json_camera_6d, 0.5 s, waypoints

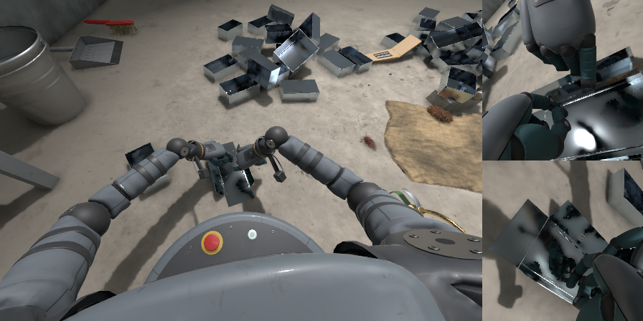R 41 22 669, 22 21 95, -95 27 16, 28, tips 16 17 107, 16 78 108, 6 43 74, -10 40 66, -22 39 60. L -86 16 696, 2 49 87, -79 54 -29, 0, tips 32 -78 94, 27 -95 126, 5 -40 64, -10 -37 59, -22 -37 55. Head -10 60. Camera 644, 0 -50 -87
{"right": {"position": [0.041, 0.022, 0.669], "rotation": [0.226, 0.939, -0.259, -0.949, 0.272, 0.159], "gripper": 0.028, "thumb": [0.016, 0.017, 0.107], "index": [0.016, 0.078, 0.108], "middle": [0.006, 0.043, 0.074], "ring": [-0.010, 0.040, 0.066], "little": [-0.022, 0.039, 0.060]}, "left": {"position": [-0.086, 0.016, 0.696], "rotation": [0.612, 0.683, -0.399, -0.790, 0.540, -0.289], "gripper": 0.000, "thumb": [0.032, -0.078, 0.094], "index": [0.027, -0.095, 0.126], "middle": [0.005, -0.040, 0.064], "ring": [-0.010, -0.037, 0.059], "little": [-0.022, -0.037, 0.055]}, "head": [-0.174, 1.047]}

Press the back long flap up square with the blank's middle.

{"right": {"position": [0.115, -0.025, 0.653], "rotation": [0.196, 0.895, -0.400, -0.948, 0.277, 0.155], "gripper": 0.028, "thumb": [0.016, 0.017, 0.106], "index": [0.016, 0.077, 0.108], "middle": [0.006, 0.043, 0.075], "ring": [-0.010, 0.040, 0.066], "little": [-0.021, 0.039, 0.060]}, "left": {"position": [-0.126, 0.019, 0.641], "rotation": [0.572, 0.717, -0.399, -0.820, 0.479, -0.315], "gripper": 0.000, "thumb": [0.032, -0.078, 0.094], "index": [0.029, -0.109, 0.122], "middle": [0.005, -0.040, 0.064], "ring": [-0.010, -0.037, 0.059], "little": [-0.022, -0.037, 0.055]}, "head": [-0.175, 1.046]}
